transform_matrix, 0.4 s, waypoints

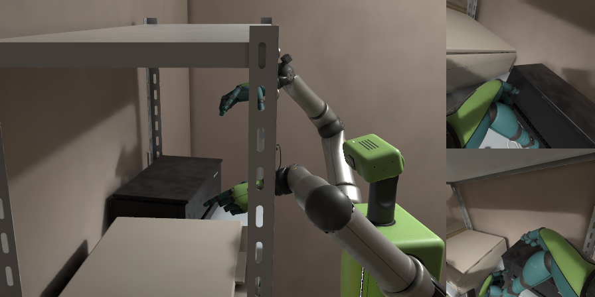R 388 -216 358, 25 69 -68, 96 -9 27, 96, tips 15 -12 123, 21 106 124, 4 106 125, -13 107 122, -28 104 102. L 467 -132 130, 58 -67 -46, -75 -66 1, 71, tips 16 12 123, 15 -104 124, 6 -44 74, -10 -41 66, -21 -39 59. Camera 630 1161 640, -13 -96 -27, -99 13 -1
right matrix: -0.126 0.959 0.252 0.388 0.716 -0.088 0.693 -0.216 0.687 0.268 -0.675 0.358; gripper: 0.096; thumb: 0.015 -0.012 0.123; index: 0.021 0.106 0.124; middle: 0.004 0.106 0.125; ring: -0.013 0.107 0.122; little: -0.028 0.104 0.102
left matrix: 0.304 -0.754 0.582 0.467 -0.340 -0.657 -0.673 -0.132 0.890 0.007 -0.456 0.130; gripper: 0.071; thumb: 0.016 0.012 0.123; index: 0.015 -0.104 0.124; middle: 0.006 -0.044 0.074; ring: -0.010 -0.041 0.066; little: -0.021 -0.039 0.059

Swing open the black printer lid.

right matrix: -0.126 0.960 0.252 0.389 0.715 -0.088 0.693 -0.216 0.688 0.267 -0.675 0.358
left matrix: 0.298 -0.748 0.594 0.487 -0.325 -0.664 -0.673 -0.145 0.897 0.007 -0.441 0.133; index: 0.015 -0.106 0.124; ring: -0.010 -0.041 0.065
